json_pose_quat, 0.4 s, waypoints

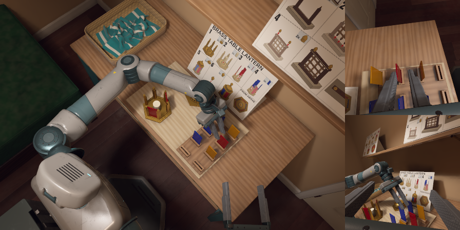R 471 -321 1197, 66 74 -7, 68 -64 -36, 128. L 618 -109 991, 1 -51 -86, -100 -4 1, 26. Base. Camera 212 -248 2166, 25 27 -93, 75 -67 0
{"right": {"position": [0.471, -0.321, 1.197], "rotation": [0.389, -0.712, -0.169, -0.559], "gripper": 0.128}, "left": {"position": [0.618, -0.109, 0.991], "rotation": [0.185, 0.695, -0.670, 0.188], "gripper": 0.026}, "base": [0.000, 0.000, 0.000]}

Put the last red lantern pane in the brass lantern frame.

{"right": {"position": [0.471, -0.320, 1.197], "rotation": [0.389, -0.712, -0.170, -0.560]}, "left": {"position": [0.634, -0.129, 0.990], "rotation": [0.183, 0.686, -0.680, 0.184]}}
